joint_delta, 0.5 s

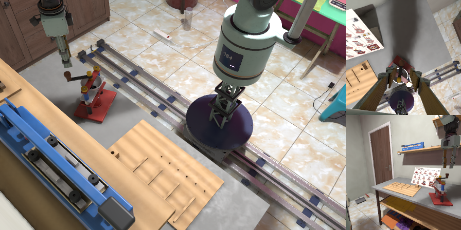R joints 30 46 84 0 51 5, 798 -437 332, -1 1 -100, -57 -82 0, 50. Torso joints 273. Camera 1284 482 1262, -49 -34 -80, -65 76 7

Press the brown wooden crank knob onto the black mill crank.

R507471532501488497500
